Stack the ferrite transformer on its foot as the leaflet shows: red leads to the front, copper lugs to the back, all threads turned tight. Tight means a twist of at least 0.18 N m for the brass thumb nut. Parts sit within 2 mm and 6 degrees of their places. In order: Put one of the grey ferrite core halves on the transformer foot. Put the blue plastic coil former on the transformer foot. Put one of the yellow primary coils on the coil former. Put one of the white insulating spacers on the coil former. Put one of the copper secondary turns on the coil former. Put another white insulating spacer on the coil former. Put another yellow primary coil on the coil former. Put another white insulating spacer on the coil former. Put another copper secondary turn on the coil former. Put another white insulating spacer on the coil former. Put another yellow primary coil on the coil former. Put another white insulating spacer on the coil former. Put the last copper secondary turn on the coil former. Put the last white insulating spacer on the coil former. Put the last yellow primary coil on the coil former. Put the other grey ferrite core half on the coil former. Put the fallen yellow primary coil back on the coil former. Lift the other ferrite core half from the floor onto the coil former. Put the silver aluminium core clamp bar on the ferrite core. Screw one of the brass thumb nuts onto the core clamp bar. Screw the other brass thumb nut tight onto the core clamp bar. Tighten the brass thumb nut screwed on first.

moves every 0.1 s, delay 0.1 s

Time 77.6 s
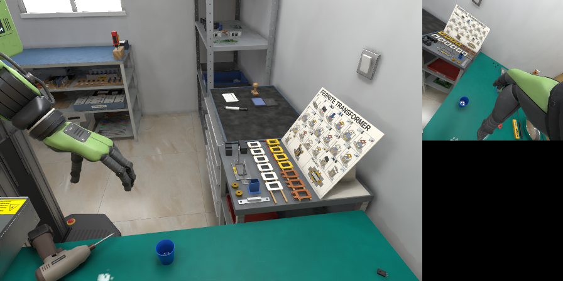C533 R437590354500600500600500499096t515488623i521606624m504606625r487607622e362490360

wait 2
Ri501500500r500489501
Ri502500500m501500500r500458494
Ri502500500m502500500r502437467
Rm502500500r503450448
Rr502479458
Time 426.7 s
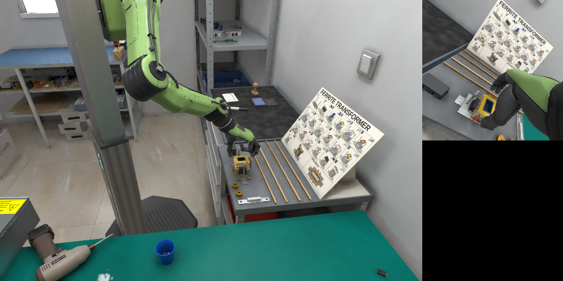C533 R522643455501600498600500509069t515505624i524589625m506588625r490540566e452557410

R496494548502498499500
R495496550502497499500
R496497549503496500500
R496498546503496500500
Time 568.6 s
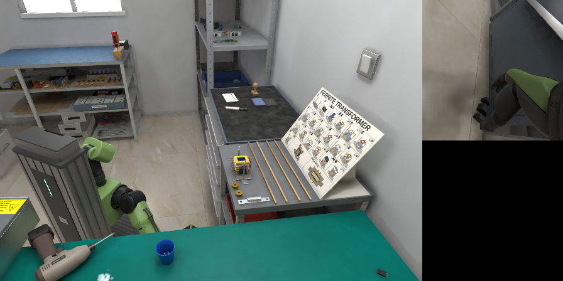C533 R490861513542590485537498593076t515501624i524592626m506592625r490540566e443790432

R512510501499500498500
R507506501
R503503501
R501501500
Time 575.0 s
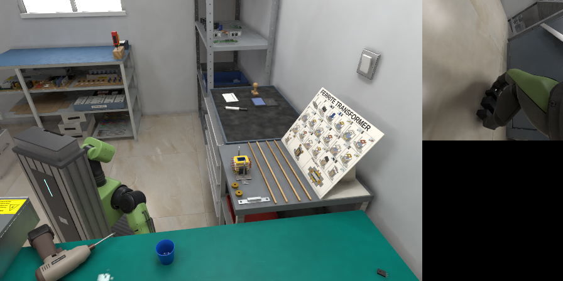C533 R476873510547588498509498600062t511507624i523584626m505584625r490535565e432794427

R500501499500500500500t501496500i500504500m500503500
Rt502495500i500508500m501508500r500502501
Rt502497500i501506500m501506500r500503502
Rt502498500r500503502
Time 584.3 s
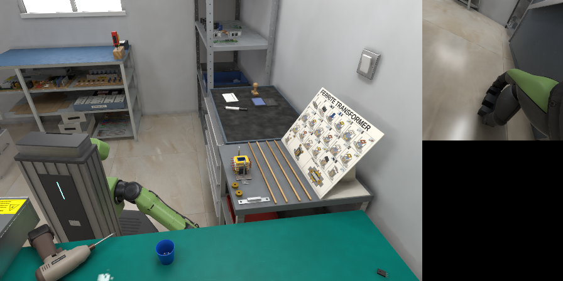C533 R478873510486599503508498600059t515510624i523584625m507584625r490542556e466763454

R500493500501500505500
R500493500500500505500
R500494499500500504500
R501495500500500503500
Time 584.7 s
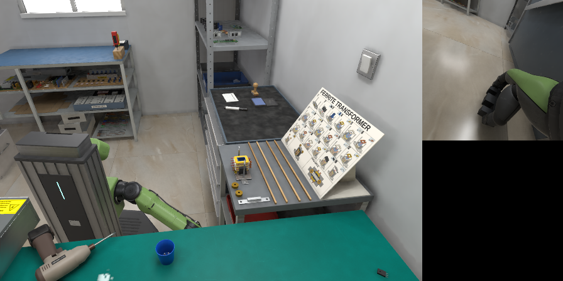C533 R478870510479598503507498600059t515510624i523584625m507584625r489542556e468761455

R500497500
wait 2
R500499500
R500499500501500500500
R498498502502497499500
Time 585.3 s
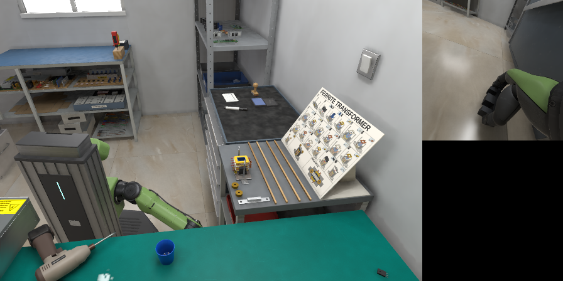C533 R478869510477597503507498600059t515510624i523584625m507584625r489542556e468761456

R495497505503493497500
R493496507505490496500
R492495508506489496500
R492494509507488496500
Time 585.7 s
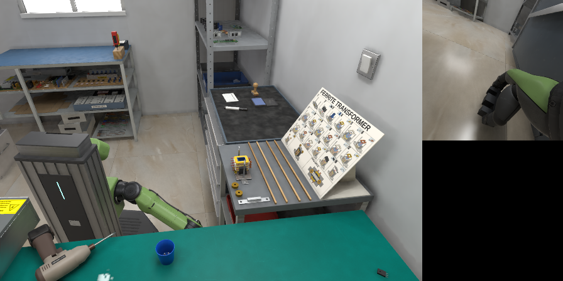C533 R476868512480598506498494600059t515510624i523584625m507584625r489542556e468761456

R492494510508487495500
R491494510509487494500
R491494510509488494500
R492494511509488494500
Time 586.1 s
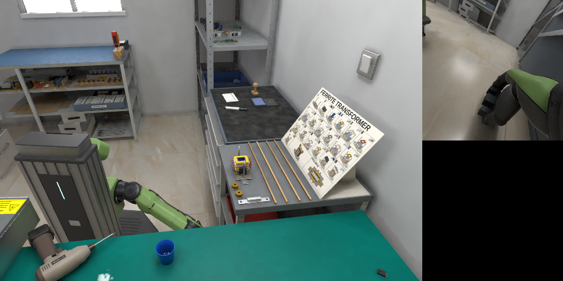C533 R472866516486598514478483596059t515510624i523584625m507584625r489542556e468762456

R492494511509488494500
R492494511510489494500t504536492r500501500
R492494511510489494500
R492494510510489493500
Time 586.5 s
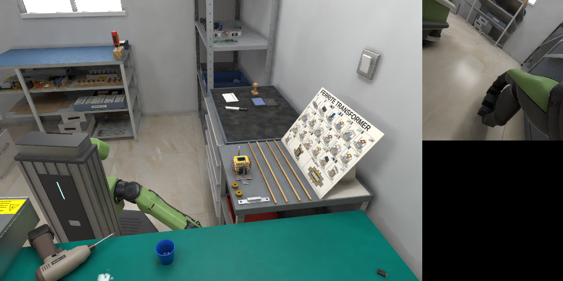C533 R469863522492596527458472586059t515510624i523584625m507584625r489543556e467763456

R492494511510490493500
R493494511511491493500
R493494511511491493500
R493494511511491492500
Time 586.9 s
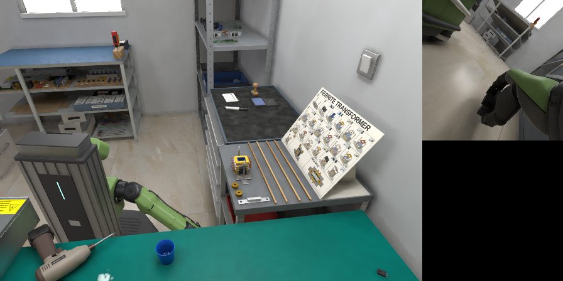C533 R466861527497591541442465574059t516510625i523584625m507584625r489543556e466765456

R492494512511492492500
R492494512512492492500
R493494511512492491500t501536492
R493495511511493491500
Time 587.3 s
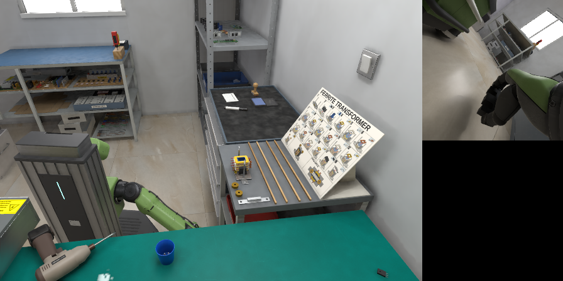C533 R462858533502583556429461559059t516510625i523584625m507584625r489543556e465768455

R493494511512494491500
R493494511512494491500
R493494511512495491500
R492494512512495490500
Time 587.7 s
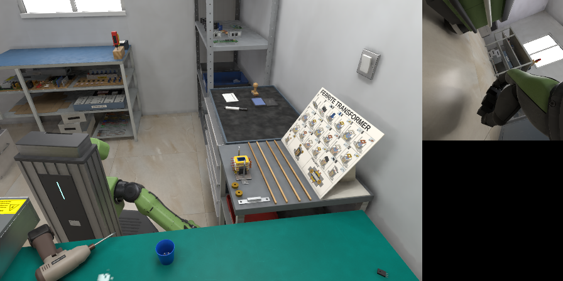C533 R460855538507571570419463546059t516510625i523584625m507584625r489543556e462772455

R492494512512496490500
R493494512512496490500
R493493511512496490500
R493493511512497490500
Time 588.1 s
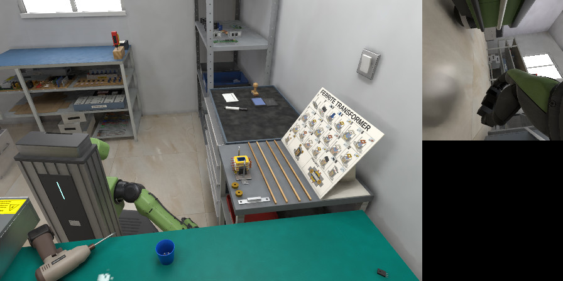C533 R457852544512555582411469534059t516510625i523584625m507584625r489543556e460775454

R493494511512498490500t500536492i499481498
R493493511512498489500
R492493511512498489500
R492492511512499489500
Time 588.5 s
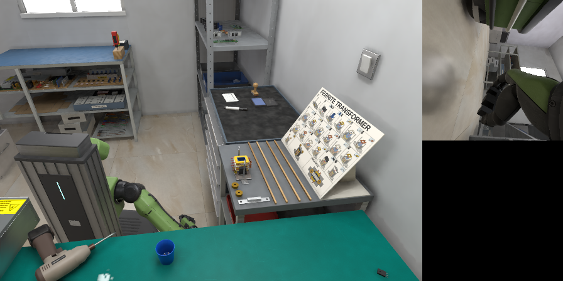C533 R454848549517537591406478526059t515510624i524584625m507584625r489543556e456780454

R492492511512499489500
R493492510511499489500
R493493509510500490500
R494494507509500492500
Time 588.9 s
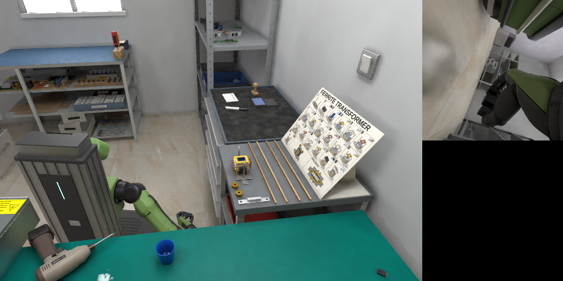C533 R451844553520518596403490522059t515510624i524584625m507584625r489543556e453784454

R496494506507500494500
R497495505506500495500
R497496504505500495500
R498498502
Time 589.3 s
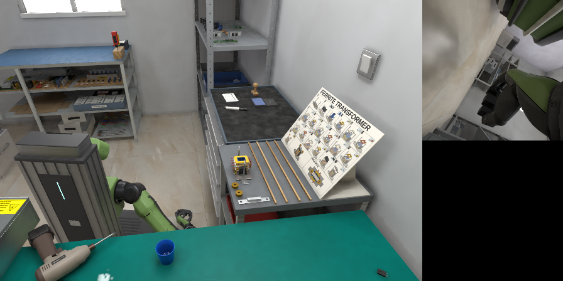C533 R449841556522506597403496522059t515510624i524584625m507584625r489543556e451786454

R499499501501500499500
hold
hold
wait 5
R500497500
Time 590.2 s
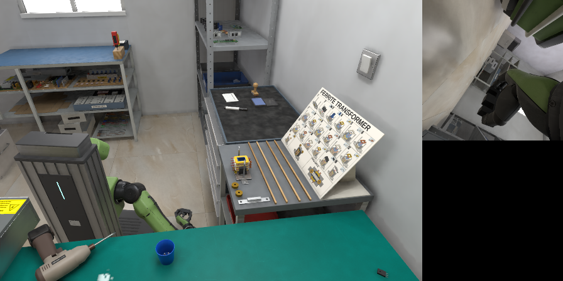C533 R449841556522504597403498522059t515510624i524584625m507584625r489543556e451786454

R500493500e500494500
R500490500e500490500
R500487500e500487500
R500484500e500484500
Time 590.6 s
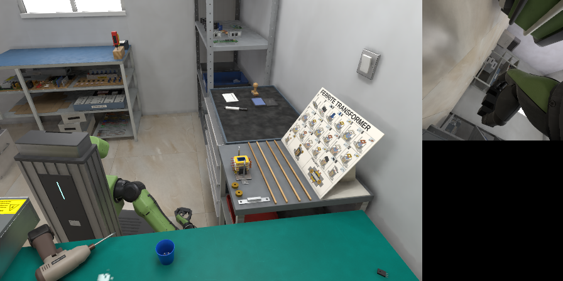C533 R449837556522504597402498522059t515510624i524584625m507584625r489543556e451782454

R500480500e500481500
R500477500e501478500
R500474500e502476500
R500472500e503475501
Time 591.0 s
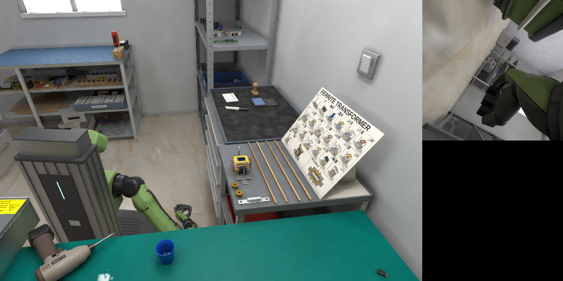C533 R449828556521504598402498522059t515510624i524584625m507584625r489543556e451773454

R500473499e503475501
R500474499e501477500
R500475499e501477500
R500476499e500478500
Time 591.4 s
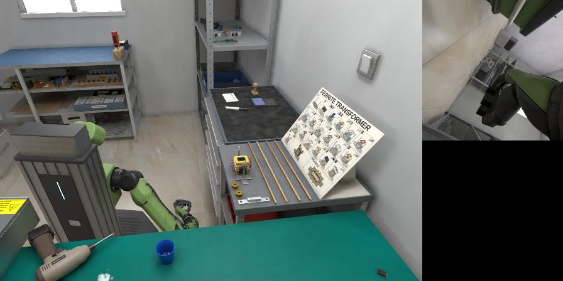C533 R448817557520503598402498520059t515510624i524584625m507584625r489543556e452762454

R500475499e501477500
R500475499t503536492m499482497e501477500
R501475499e501478500
R501476499e500478500
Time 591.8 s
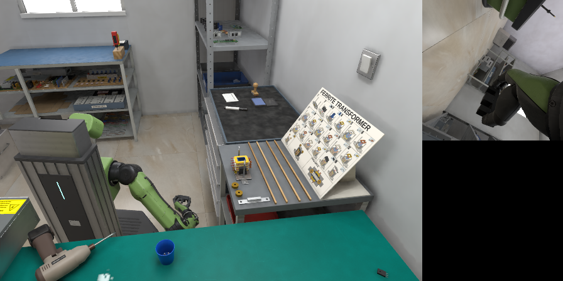C533 R448807556520503598402498520059t515510624i524584626m507584625r489543556e452752454

R500475500e501478500
R500475500e501477500
R500474499e501477500
R500474499e501477500
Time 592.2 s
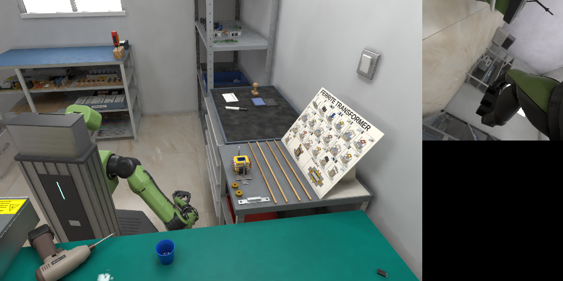C533 R448797557520503598402498520059t516510625i524584626m506584625r489543556e452742454

R500476499e500478500
R500476499t502535491i497472496e500478500
R500475499t503533491i496467495m501500500e501478500
R500474499e501477500
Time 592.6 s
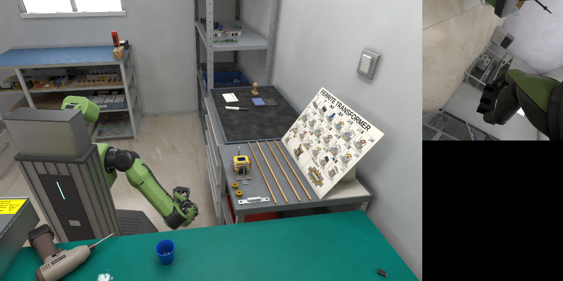C533 R448787557520503598402498520047t513516624i527589625m506568623r489543556e452732454

R501475499e501477500
R501475499t506532491i495469496e501477500
R500475499e501478500
R500475499e500478500
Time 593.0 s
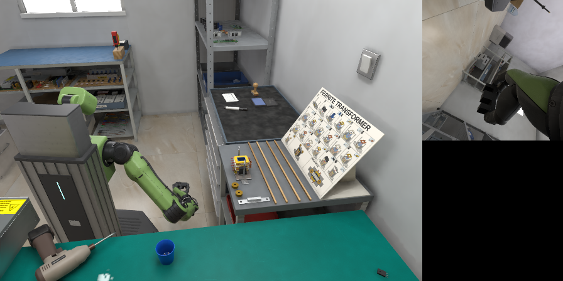C533 R449778556520503598402498520047t513517624i527589626m506569623r489543556e452725454

R500475499e500478500
R500476499t506532491m500500501e500478500
R500475499e500478500
R500475499e501477500
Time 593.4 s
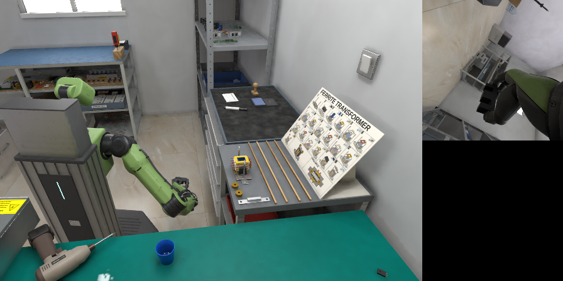C533 R448767556520503598402498520047t515517624i527589626m506569623r489543556e452712454

R500475500e501477500
R500476500e500478500
R500475499e500478500
R500475499e501477500
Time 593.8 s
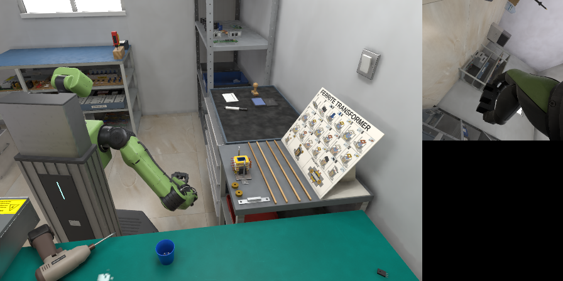C533 R448757557520503598402498521047t515517624i526589626m506569623r489543556e452702454

R500475499t506532490i494469495m500501500e501477500
R500476499e501478500
R501477499e499479500
R501480499e498480500
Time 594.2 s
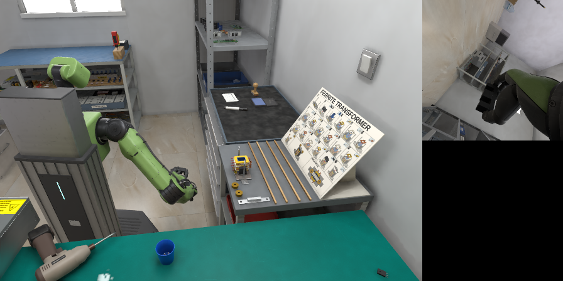C533 R448747556521503598402498521048t518517624i524590625m506569623r489543556e452692454

R500483500e497483499
R499488500t501531491i497469496m501501501e499488500
R499492500e500492500
R500495500e500496500
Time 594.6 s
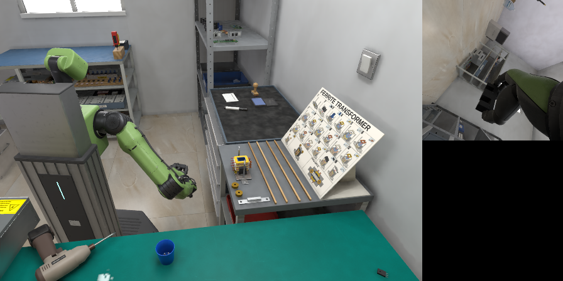C533 R449742556522504597402498522048t518517624i523591625m506569623r489543556e451687454

Ri497468496
hold
hold
R499499501t500531491
R499497501
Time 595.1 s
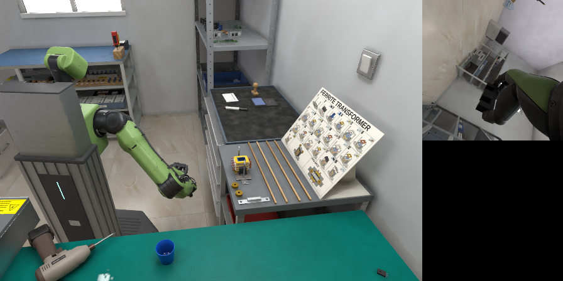C533 R449741556522504597402498522048t517517624i524590625m506569624r489543556e451686454

R500493500e500493500
R500489500e500489500
R500485500e500485500
R500481500e500482500
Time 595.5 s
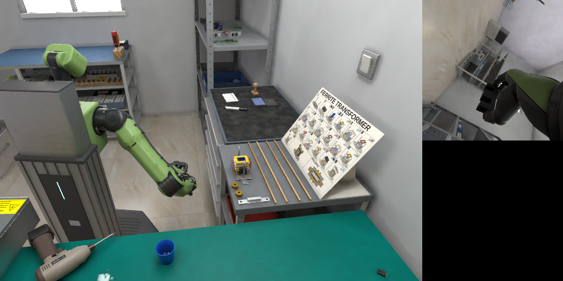C533 R449738556522504597402498522048t516517624i524590625m506569624r489543556e451684454

R500478500e501478500
R499475500e502477500
R499472500e503475501
R500472499e504475501
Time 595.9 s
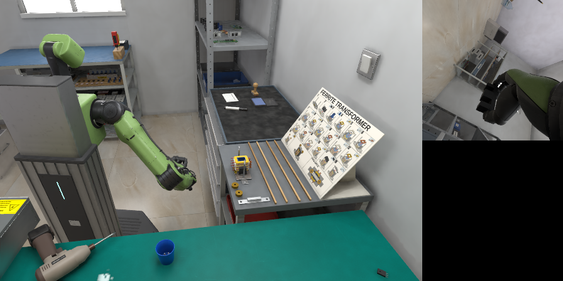C533 R448726557521503598402498521048t516517624i524590625m506569624r489543556e451672454

R500473499e502476501
R500475499e501478500
R500475499e501478500
R501475499e501478500
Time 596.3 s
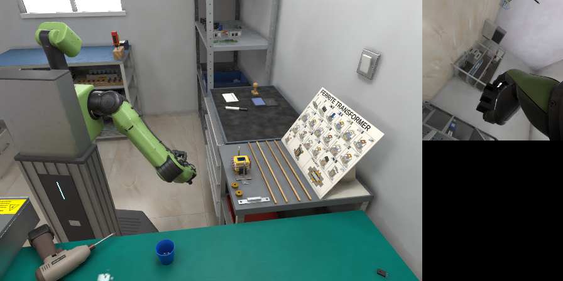C533 R448716557520503598402498520048t516517624i524590625m506569624r489543556e452662454

R501475499e501478500
R500475499t501531491m501502501e500478500
R500475499e500478500
R500475499e500478500
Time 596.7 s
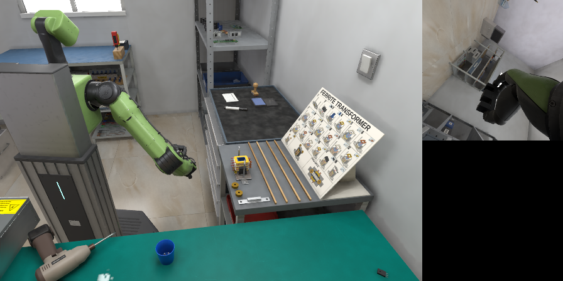C533 R448706556520503598402498520048t515518624i524590625m506570624r489543556e452652454

R500475499e501477500
R500474499e501477500
R500474499e501477500
R500475499e500478500
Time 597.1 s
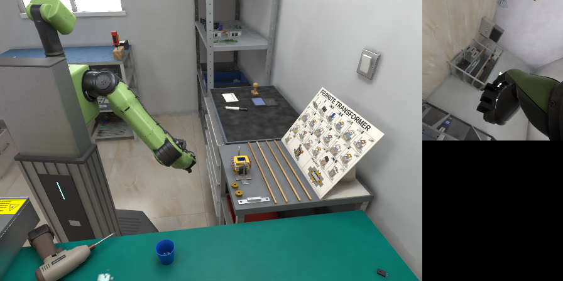C533 R448696556520503598402498520048t515518624i524590625m506570624r489543556e452641454

R500475499e500478500
R500475499e500478500
R500476499e500478500
R500475499e500478500
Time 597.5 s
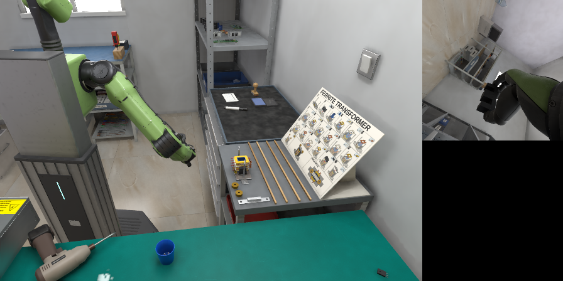C533 R448686556520503598402498520048t515518624i524590625m506570624r489543556e452632454

R500476499e500478500
R500474500e501477500
R500475500e501478500
R500475499e500478500
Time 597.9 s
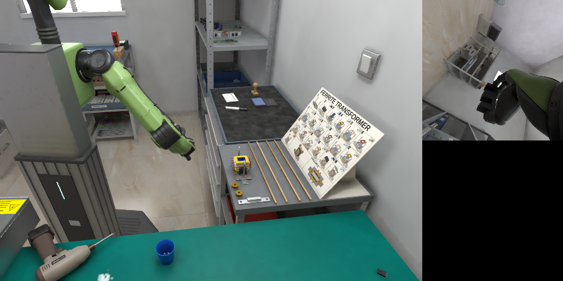C533 R448676557520503598402498520048t515518624i524590625m506570624r489543556e452622454

R500476499e500478500
R500475499e500478500
R500477499e500478500
R500480499e498480499
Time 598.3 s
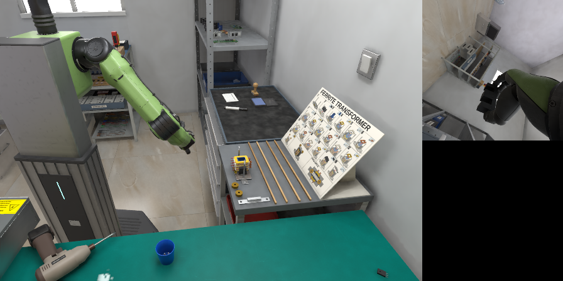C533 R449666556521503598402498521048t515518624i524590625m506570624r489543556e452612454

R500484499e497484499
R500489500e499489500
R499494500e500494500
hold
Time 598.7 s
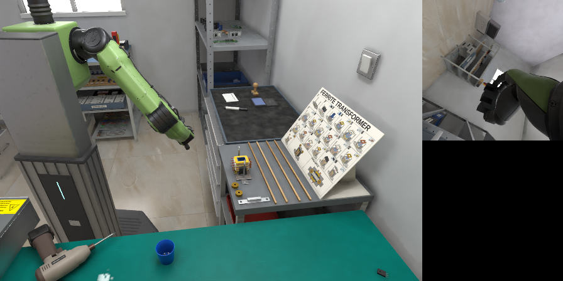C533 R449661556522504597402498522048t515518624i524590625m506570624r489543556e451606454

hold
hold
B500500497
B500500488
B500500475
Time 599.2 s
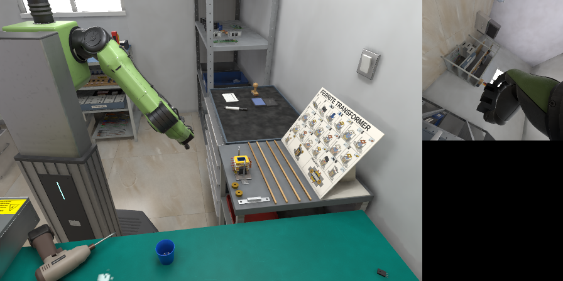C533 R449661556522504597403498523048t515518624i524590625m506570624r489543556e451606452

R501500499t504531491i496469496m502502501 B500500462
B500500450
B500500441
B500500434
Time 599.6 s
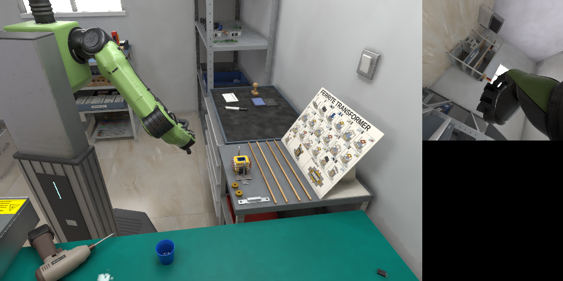C533 R458662543534504594406498534048t516518624i524591625m506570624r489543556e446606439

B500500428
B500500424
B500500423
B500500424
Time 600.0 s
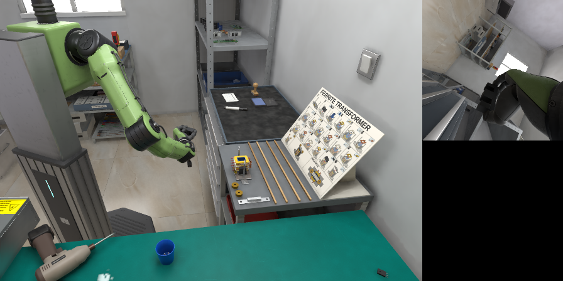C533 R470661518554504584416498554048t516518624i524591625m506570624r489543556e435606419

B500500427
B500500432
B500500439
B500500448
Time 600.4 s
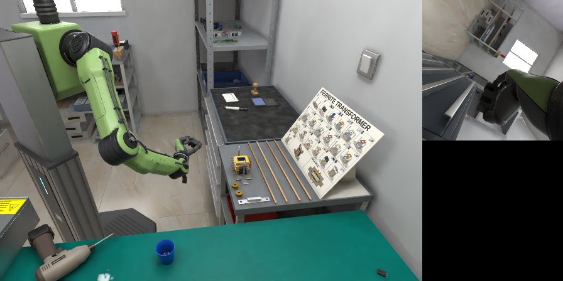C533 R476661492571504571429498571048t516518624i524591625m506570624r489543556e421606403

B500500459
B500500471
B500500483
R500499502
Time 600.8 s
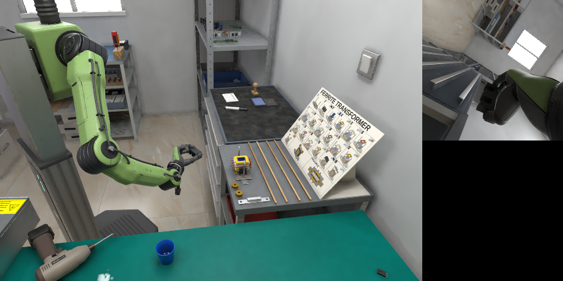C533 R476661478578504562438498578048t516518624i524591625m506570624r489543556e414606397

hold
hold
hold
hold
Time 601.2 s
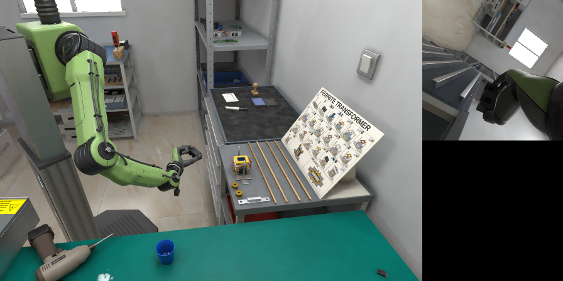C533 R476661478579504562438498579048t516518624i524591625m506570624r489543556e414606397

R505496501500499501500
R511492501500497503500
R516489502500496504500
R519488502499496505500t501531491i496468496m501503502
